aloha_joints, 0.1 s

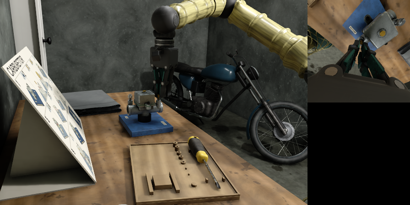R joints 137 50 52 115 116 79 7, 643 -241 938, 1 0 -100, 72 -69 0, 8. Torso joints 448. Camera 746 655 1164, -8 -96 -28, -100 8 1
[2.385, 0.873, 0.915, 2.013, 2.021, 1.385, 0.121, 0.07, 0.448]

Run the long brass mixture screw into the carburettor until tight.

[2.425, 0.843, 0.868, 2.026, 2.046, 1.350, 0.570, 0.00, 0.447]
